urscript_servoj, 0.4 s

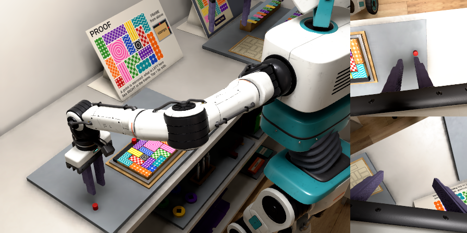R joints 104 20 -83 80 101 -103 76, 498 -82 263, 1 1 -100, 26 97 1, 128. L joints 51 111 -71 92 103 -72 1, 246 645 92, 0 -1 -100, -33 94 -1, 29. Torso joints 370. Base. Camera -518 945 992, 61 -47 -63, -61 -79 0
servoj([1.8155, 0.3543, -1.4569, 1.3901, 1.7572, -1.7925, 1.3338]) # right
rq_move(0) # right
servoj([0.8941, 1.9424, -1.2393, 1.6141, 1.8047, -1.2572, 0.0148]) # left
rq_move(198) # left
set_torso([0.370])
set_base([0.000, 0.000, 0.0000])

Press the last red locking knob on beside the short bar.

servoj([0.8863, 1.9310, -1.3144, 1.5497, 1.8230, -1.1891, -0.0580]) # left
set_base([0.000, 0.000, 0.0001])
